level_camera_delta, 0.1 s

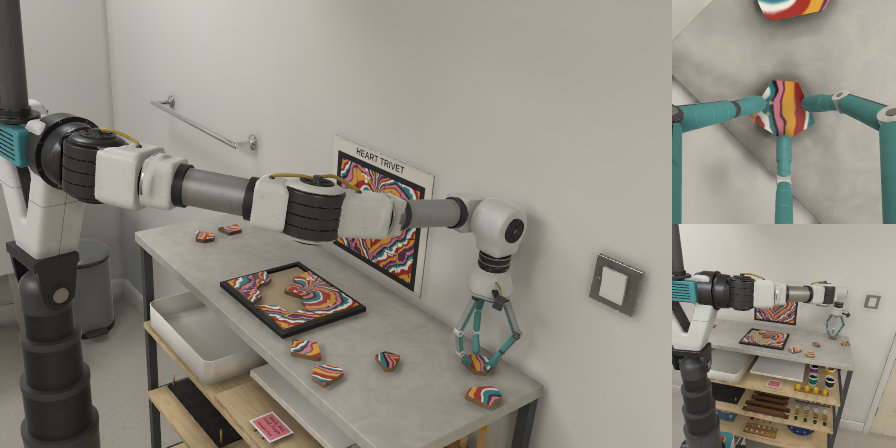R 330 771 1198, 0 100 1, -86 0 51, 40, tips 0 -27 198, 23 13 198, -23 13 199. Base. Camera 792, 2 38 92, 100 -6 0

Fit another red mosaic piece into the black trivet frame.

R500498499500500500486t500505499i493496498m509495497 B500500500
